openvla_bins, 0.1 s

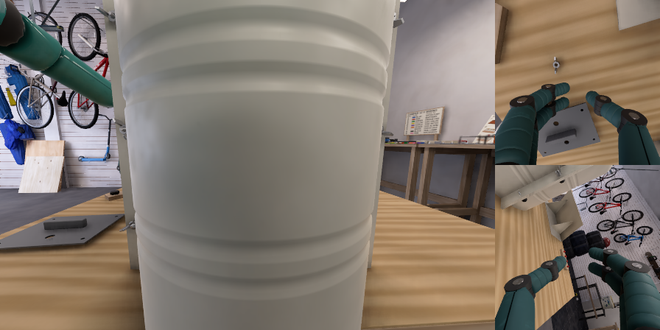R 530 -45 200, -66 -7 75, 21 -97 10, 30, tips 0 -24 146, 12 23 146, -12 22 146. L -385 48 570, 2 99 13, 96 2 -27, 22, tips 0 20 146, 12 -19 147, -12 -19 147. Base. Head 34 8. Camera 849, 0 -99 -13

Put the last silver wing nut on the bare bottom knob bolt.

128 128 128 128 128 128 60 128 128 128 128 128 128 128 128 128 122 137 136 129 130 128 45 128 128 128 128 128 128 128 128 128 128 128 128 128 128
